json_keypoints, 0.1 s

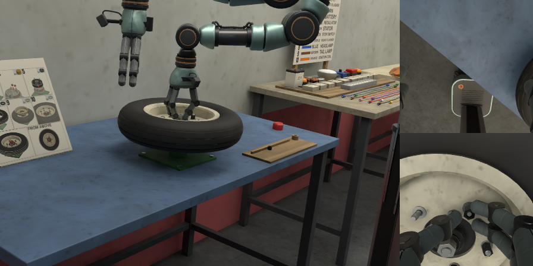R 517 -216 149, 0 0 -100, 86 51 0, 10, tips 0 -14 146, 12 13 147, -12 13 146. L 638 91 314, 0 0 -100, 0 -100 0, 126, tips 0 75 145, 12 -74 147, -12 -74 147. Base. Camera 506 1303 528, -3 -96 -27, -100 1 9
{"right": {"points": [517.6, -215.6, 268.8, 504.4, -223.2, 148.8, 529.9, -208.0, 148.7], "thumb": [0.0, -13.8, 146.0], "index": [11.5, 13.0, 146.7], "middle": [-11.5, 13.0, 146.4]}, "left": {"points": [637.8, 90.4, 434.4, 637.6, 17.5, 314.3, 637.4, 163.6, 314.5], "thumb": [0.0, 75.1, 145.4], "index": [11.5, -74.1, 146.5], "middle": [-11.5, -74.1, 146.5]}, "base": [0.0, 0.0, 0.000]}

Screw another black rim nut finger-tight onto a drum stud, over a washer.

{"right": {"points": [518.9, -216.7, 268.6, 511.0, -229.9, 148.7, 525.8, -204.0, 148.5], "thumb": [0.0, -13.5, 146.0], "index": [11.5, 12.7, 146.7], "middle": [-11.5, 13.1, 146.3]}, "left": {"points": [638.0, 90.5, 434.3, 637.7, 17.5, 314.2, 637.5, 163.6, 314.3]}, "base": [0.0, 0.1, 0.000]}
